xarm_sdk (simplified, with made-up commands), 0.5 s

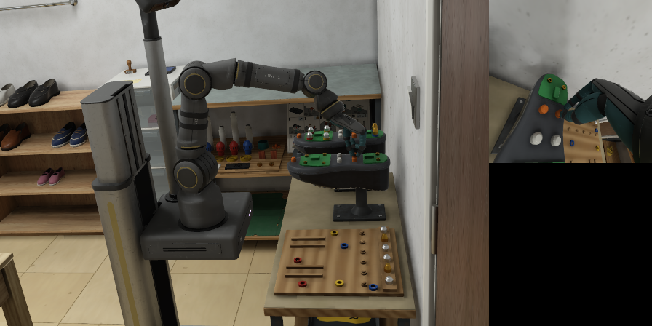R 506 16 196, 0 0 -100, 91 -42 0, 0, tips 13 32 105, 13 48 105, 5 36 62. Base. Camera 515 -1448 790, -20 90 -38, 98 17 -11
arm.set_servo_cartesian([506.2, 15.8, 196.4, 179.9, 0.1, 65.2])
arm.set_gripper_position(0)
arm.move_thumb(13.1, 31.6, 104.8)
arm.move_index(13.4, 47.5, 105.4)
arm.move_middle(5.2, 36.2, 62.4)
base.move(0.0, 0.0, 0.0)

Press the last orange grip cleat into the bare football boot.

arm.set_servo_cartesian([504.3, 16.0, 184.3, 179.9, 0.1, 65.2])
arm.move_thumb(13.0, 42.5, 102.0)
arm.move_index(15.0, 37.2, 102.8)
arm.move_middle(5.2, 36.2, 60.4)
base.move(0.1, 0.1, 0.0)
